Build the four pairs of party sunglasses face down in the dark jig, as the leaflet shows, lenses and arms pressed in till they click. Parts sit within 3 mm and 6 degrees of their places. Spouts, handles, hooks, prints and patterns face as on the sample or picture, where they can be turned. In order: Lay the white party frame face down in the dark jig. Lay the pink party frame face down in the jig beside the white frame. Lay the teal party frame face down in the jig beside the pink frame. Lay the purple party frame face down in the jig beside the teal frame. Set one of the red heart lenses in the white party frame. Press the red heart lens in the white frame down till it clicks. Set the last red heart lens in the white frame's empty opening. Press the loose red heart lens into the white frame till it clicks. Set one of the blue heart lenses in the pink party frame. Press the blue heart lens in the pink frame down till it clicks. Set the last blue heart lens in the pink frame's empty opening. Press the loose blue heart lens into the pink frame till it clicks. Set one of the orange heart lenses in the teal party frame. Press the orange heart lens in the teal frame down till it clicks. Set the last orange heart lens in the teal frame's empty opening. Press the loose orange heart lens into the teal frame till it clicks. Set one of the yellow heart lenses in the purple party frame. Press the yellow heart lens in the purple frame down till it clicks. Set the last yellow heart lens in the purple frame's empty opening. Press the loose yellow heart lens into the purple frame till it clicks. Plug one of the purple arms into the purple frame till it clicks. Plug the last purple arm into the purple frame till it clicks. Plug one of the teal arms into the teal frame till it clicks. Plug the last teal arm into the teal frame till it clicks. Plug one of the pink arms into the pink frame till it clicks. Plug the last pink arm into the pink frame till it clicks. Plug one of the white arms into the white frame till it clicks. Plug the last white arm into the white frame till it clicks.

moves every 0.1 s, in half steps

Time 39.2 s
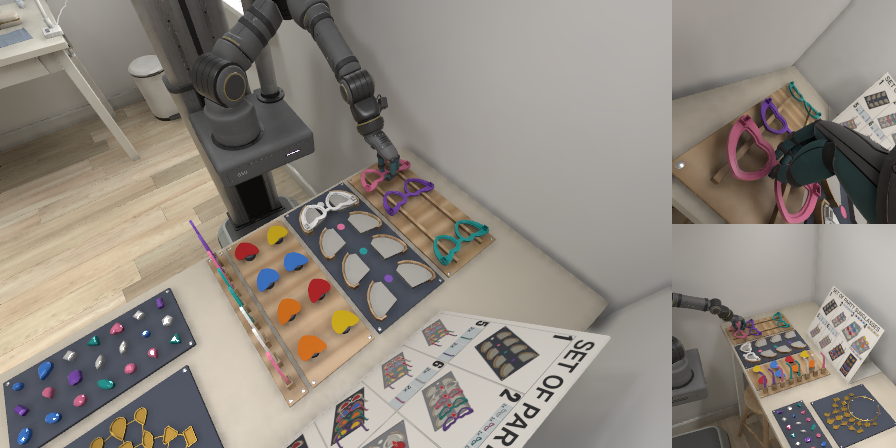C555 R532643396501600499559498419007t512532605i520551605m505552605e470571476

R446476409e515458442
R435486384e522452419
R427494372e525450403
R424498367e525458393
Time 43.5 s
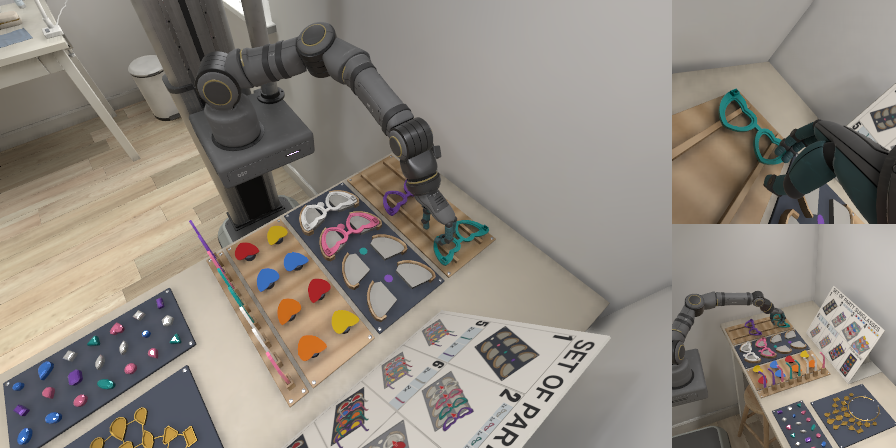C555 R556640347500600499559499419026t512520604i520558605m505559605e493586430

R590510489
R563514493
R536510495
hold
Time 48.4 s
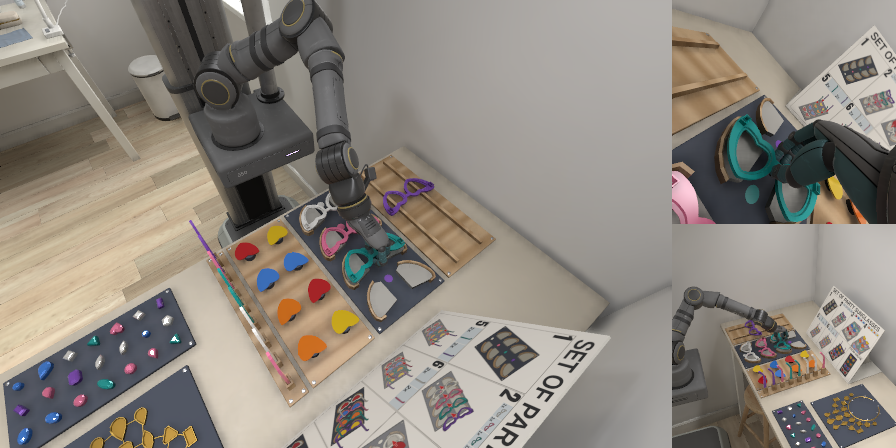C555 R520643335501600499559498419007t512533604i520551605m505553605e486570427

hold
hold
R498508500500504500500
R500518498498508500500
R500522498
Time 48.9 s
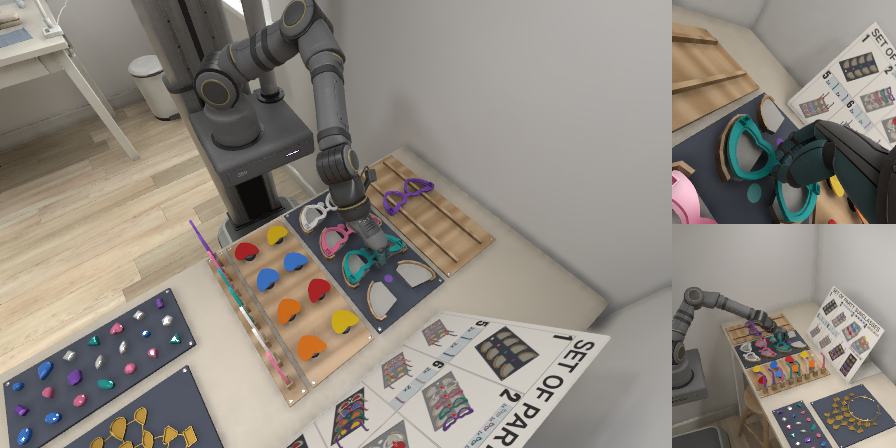C555 R520645335501600498557498418007t512533604i520551605m505553605e486571427

R500518498
hold
hold
R498502500
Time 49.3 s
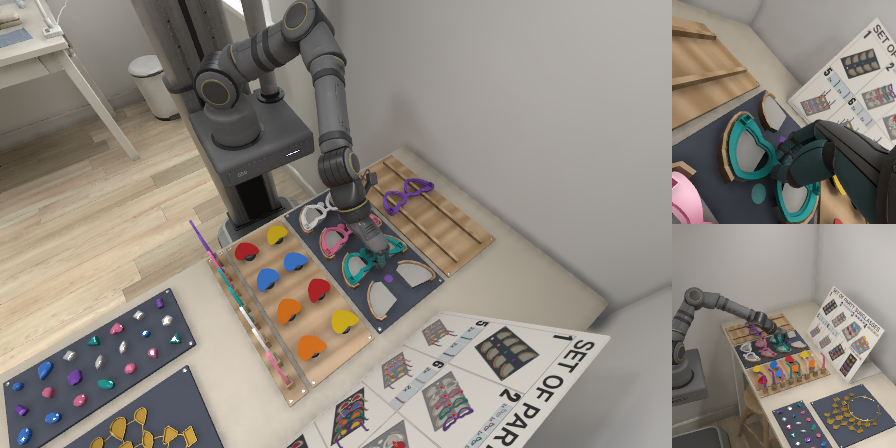C555 R520647335501600498556498417007t512533604i520551605m505553605e487572427

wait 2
R498502500t500505499i500497499m500497499
Rt500499500i500499500m500499500
R498504502i500501500m500501500
Rt500499500i500502500m500502500
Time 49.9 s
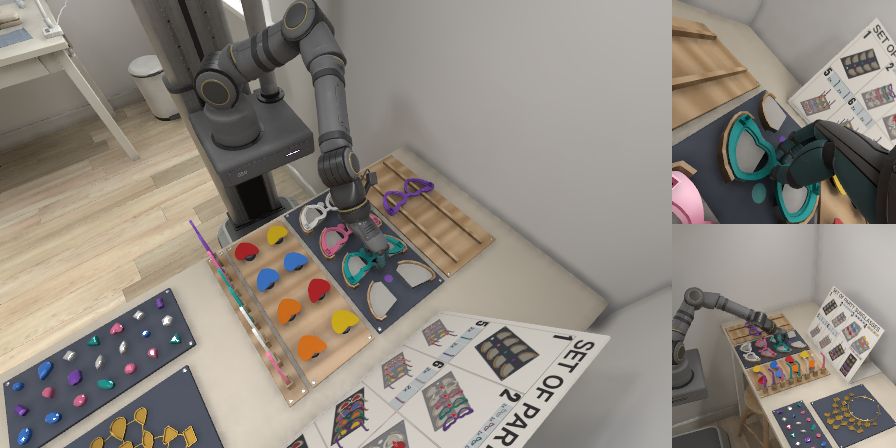C555 R520647335501600498556498417009t512531605i520552606m506554605e487572427

R495506503t500498500i500503500m500503500
R495502503t500496500i500503500m500503500
R495494503t500487500i500508500m500508500
R499484504t500484500i500508500m499508500
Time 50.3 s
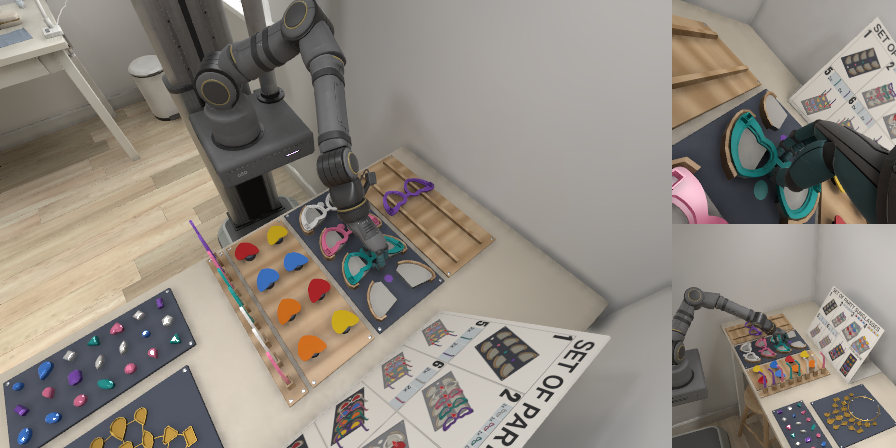C555 R519647336501600498556498417020t513526604i520558606m506560605e487572428

R505468513t500485500i500504500
R518458530t500495500i500499500m500501500
R536464561500498498500t500501500m500497500e496486558
R552476591m500495500e497492579
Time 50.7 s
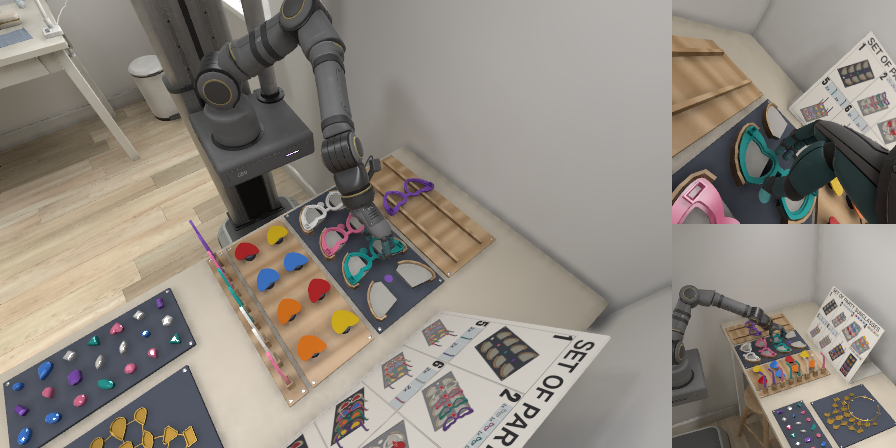C555 R523641342501600498557498418030t513518604i520559606m505562605e486569432

R566488612502496500500t500503500e496500593
R570494621e493506597
R573498624e492514596
R572500622500498500500e490520592
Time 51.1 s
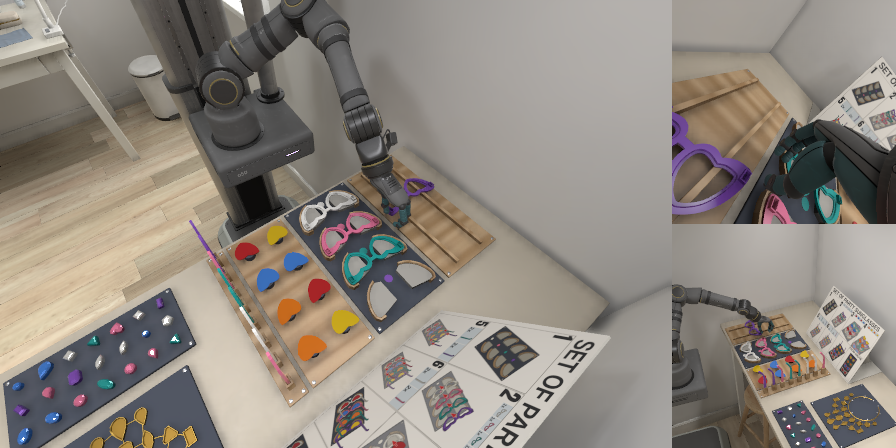C555 R534640361501600499558498418026t513520604i520559606m505559605e485570447

R567502615e488524583
R558504601500496500500e489526571
R544508579
R531510554
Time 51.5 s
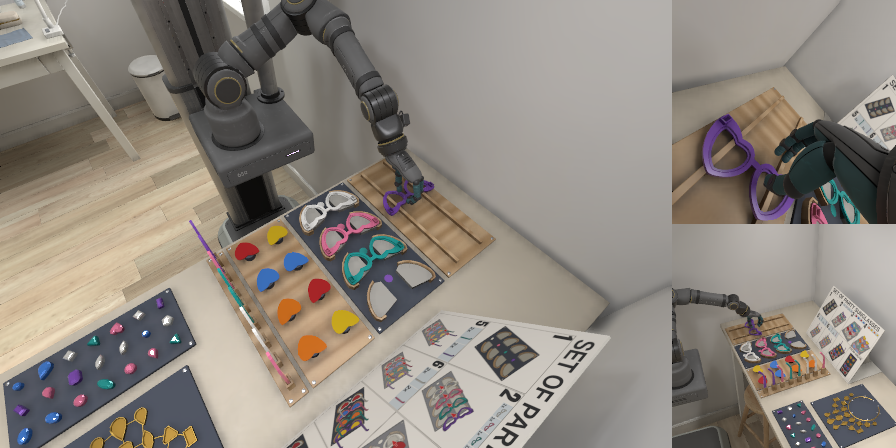C555 R543641377501600498559498419026t513520604i520559606m505559605e483573459

R518508530
hold
hold
hold
hold
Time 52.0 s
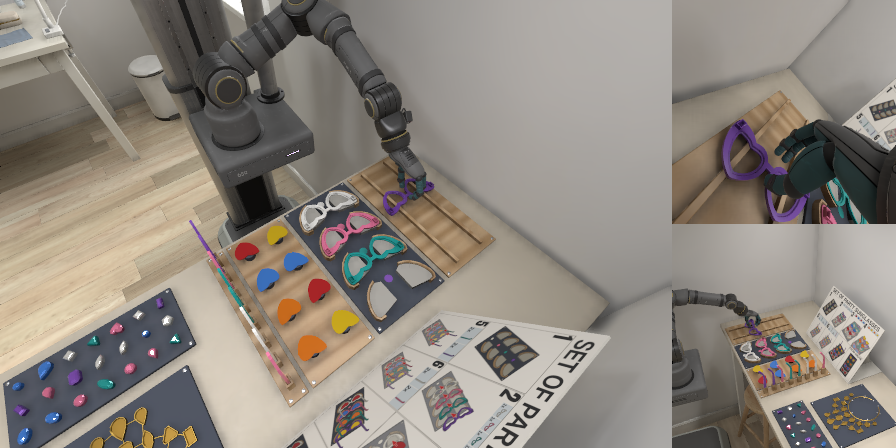C555 R544642380501600498559498420026t513520604i520559606m505559605e483575462

R500512498
R500522498
R500526498
R498520498
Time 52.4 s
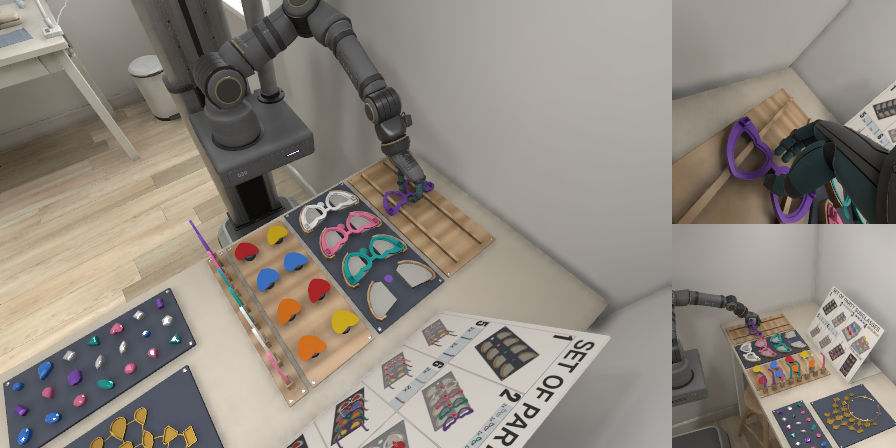C555 R545645380501600499559498420026t513520604i520559606m505559605e483576461

R498512498
hold
hold
Rt500502500i500496500m500497500
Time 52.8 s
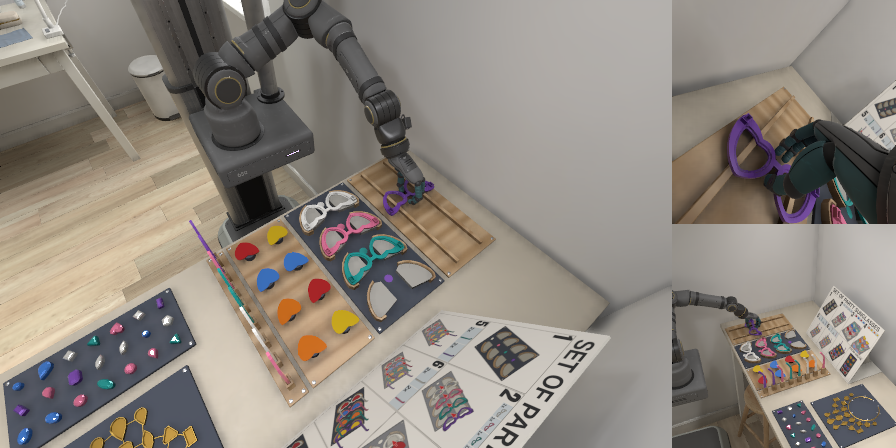C555 R545646380501600498559498420026t513520604i520558606m505559605e484576461

Rt500504500i500494500m500495500
Ri500494500m500495500
Rt500504500i500494500m500495500
Rt500504500i500494500m500495500
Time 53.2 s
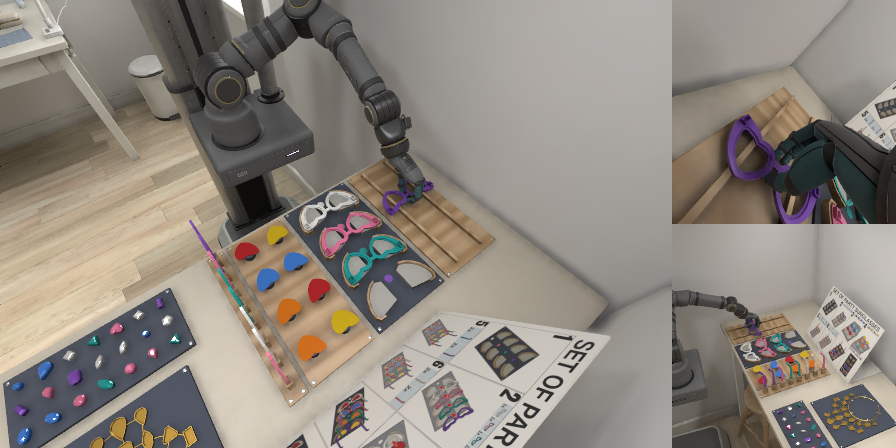C555 R545646380501600498559498420017t513524604i520552606m505554606e484576461

Ri500494500m500494500
Rt500505500i500499499m500500499
Rt500505500
Rt500506499
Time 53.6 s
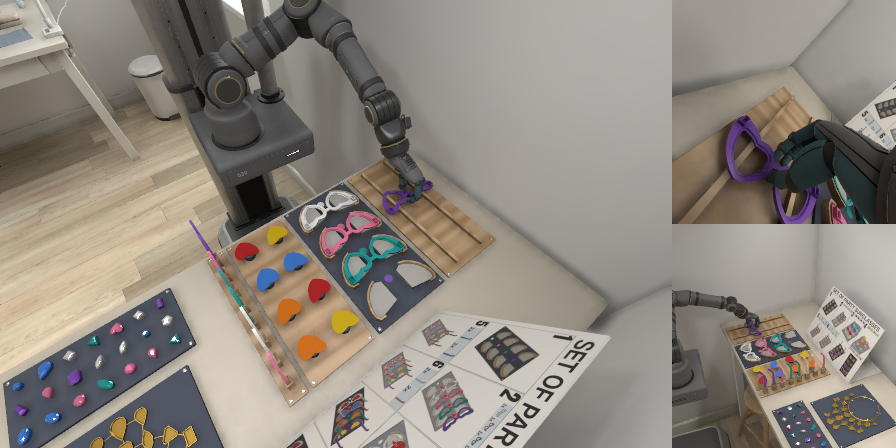C555 R545646380501600498559498420013t513526605i520551605m505553605e484576461

Rt500507500
hold
Rt500506500
Rt500508499i500499500m501500500
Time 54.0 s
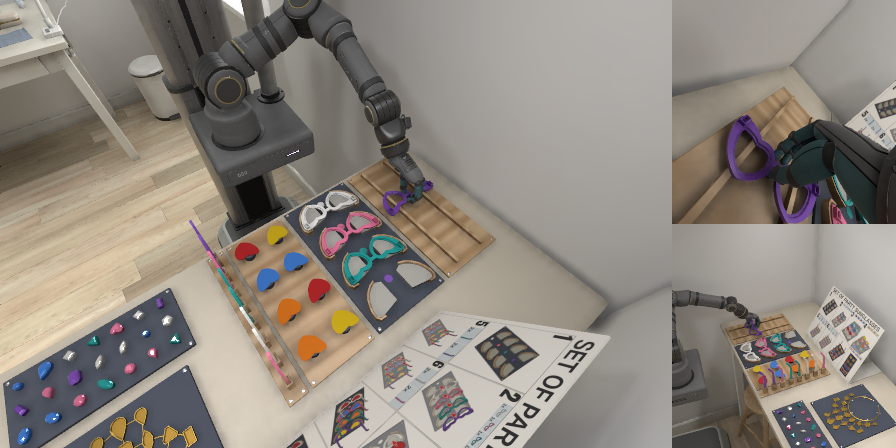C555 R545646380501600498559498420011t513530606i520552605m505554605e484576461

Rt500506498i499498500m500499500
Rt501510497i499496499m500496499
Rt501512495i499493497m499493497
Ri499493498
